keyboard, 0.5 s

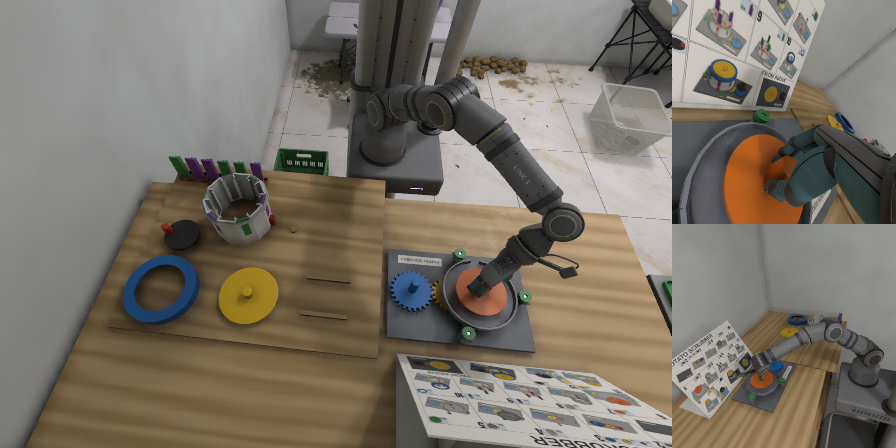R 330 708 269, 0 100 -3, -92 -1 -40, 16, tips 12 23 104, 20 51 105, 5 51 105. Base. Camera 1621, 0 85 53, 100 0 0

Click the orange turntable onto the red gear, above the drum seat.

> d1 r22 s2 z7 thumb -1 -18 4 index 2 12 3 middle 0 10 2
